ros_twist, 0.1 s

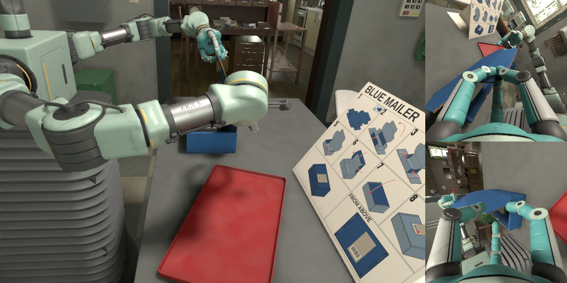R 624 -192 1020, 17 87 -46, -49 -33 -81, 41, tips 0 -28 147, 25 15 146, -25 15 146. L 587 94 1094, 25 -93 -28, -14 -32 94, 0, tips 0 6 147, 4 -3 145, -11 -2 146. Base. Camera 478 -897 1308, 9 88 -47, 100 -8 4

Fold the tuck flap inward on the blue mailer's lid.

right_twist: {linear: {x: 0.003, y: 0.003, z: -0.002}, angular: {x: 0.00, y: 0.00, z: 0.00}}
right_gripper: {position: 0.041}
right_thumb: {thumb_x: 0.000, thumb_y: 0.000, thumb_z: 0.000}
right_index: {index_x: 0.000, index_y: 0.000, index_z: 0.000}
right_middle: {middle_x: 0.000, middle_y: 0.000, middle_z: 0.000}
left_twist: {linear: {x: -0.025, y: 0.004, z: -0.038}, angular: {x: 0.00, y: -0.95, z: 0.00}}
left_gripper: {position: 0.026}
left_thumb: {thumb_x: 0.000, thumb_y: 0.000, thumb_z: 0.000}
left_index: {index_x: 0.000, index_y: 0.000, index_z: 0.000}
left_middle: {middle_x: 0.000, middle_y: 0.000, middle_z: 0.000}
cmd_vel: {linear: {x: 0.000, y: 0.000}, angular: {z: 0.00}}
